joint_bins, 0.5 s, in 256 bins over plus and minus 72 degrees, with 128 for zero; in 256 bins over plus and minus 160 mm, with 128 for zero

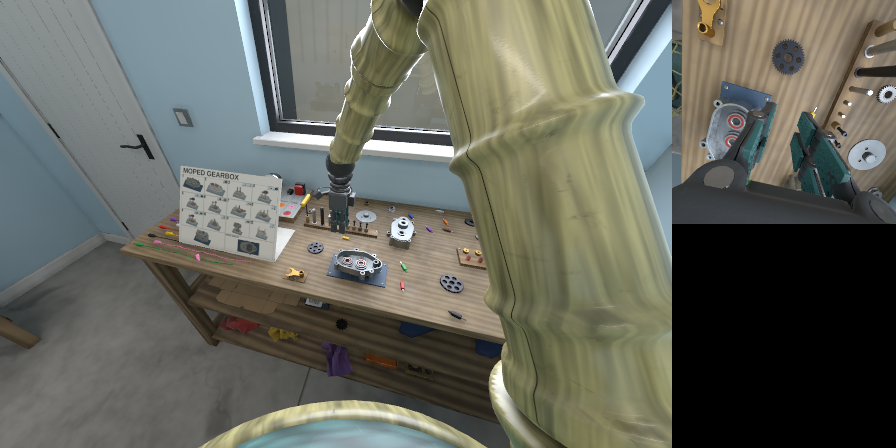R joints 143 -8 7 101 4 -41 119, 750 -101 125, 0 0 -100, 93 -38 0, 31. Torso joints 618. Base. Camera 136 -11 618, 78 -10 -62, -13 -99 0

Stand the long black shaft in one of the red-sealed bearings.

114 125 126 93 130 107 130 71 128 128 128 128
